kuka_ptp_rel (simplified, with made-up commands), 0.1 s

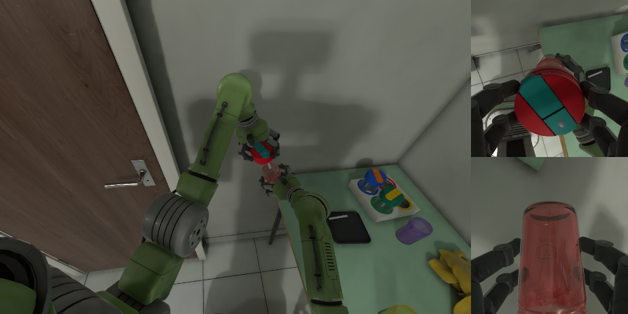R joints -7 -25 49 81 37 -56 -125, 614 -64 186, 79 37 -48, -57 73 -37, 56, tips 19 -34 146, 18 37 146, -18 35 146, -18 -33 146. L joints -15 11 87 25 66 -135 164, 582 -8 342, 19 -32 -93, 0 -94 33, 62, tips 19 38 146, 18 -39 146, -18 -36 146, -18 37 146. Torso joints 744. Base. Camera 113 11 811, 68 10 -73, 14 -99 0

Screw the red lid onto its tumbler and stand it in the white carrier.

R: PTP_REL {A1 -0.09, A2 -0.02, A3 0.04, A4 0.03, A5 -0.10, A6 -0.02, A7 0.13}
R: GRIP(40.7)
L: PTP_REL {A1 -0.14, A2 -0.05, A3 -0.09, A4 0.07, A5 -0.39, A6 0.27, A7 0.35}
L: GRIP(47.2)
